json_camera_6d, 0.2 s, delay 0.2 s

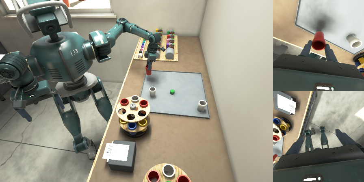R -349 79 593, 6 72 69, -88 36 -30, 110. L 88 -179 1116, -13 72 68, 9 69 -72, 45. Base. Camera 777, -6 -72 -69
{"right": {"position": [-0.349, 0.079, 0.593], "rotation": [0.463, 0.589, -0.662, -0.884, 0.360, -0.297], "gripper": 0.110}, "left": {"position": [0.088, -0.179, 1.116], "rotation": [0.987, 0.033, 0.157, 0.092, 0.688, -0.720], "gripper": 0.045}, "base": [0.000, 0.000, 0.000]}

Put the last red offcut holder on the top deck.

{"right": {"position": [-0.349, 0.079, 0.593], "rotation": [0.463, 0.589, -0.662, -0.884, 0.361, -0.297], "gripper": 0.110}, "left": {"position": [0.058, -0.140, 1.004], "rotation": [0.868, -0.225, 0.443, 0.483, 0.589, -0.648], "gripper": 0.032}, "base": [0.000, 0.000, 0.000]}
